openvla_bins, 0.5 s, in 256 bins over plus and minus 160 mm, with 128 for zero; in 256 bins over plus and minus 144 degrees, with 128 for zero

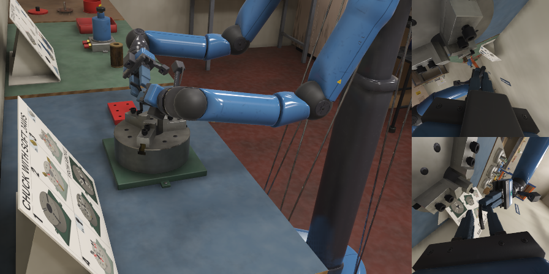R -182 -136 1194, 13 73 -67, 69 -55 -47, 31. L -165 -103 1151, -58 -13 80, -72 -39 -58, 8. Base. Camera 685, 6 -87 -49

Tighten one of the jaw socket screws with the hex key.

128 131 125 128 128 128 84 128 128 128 128 128 128 0 128 128 128
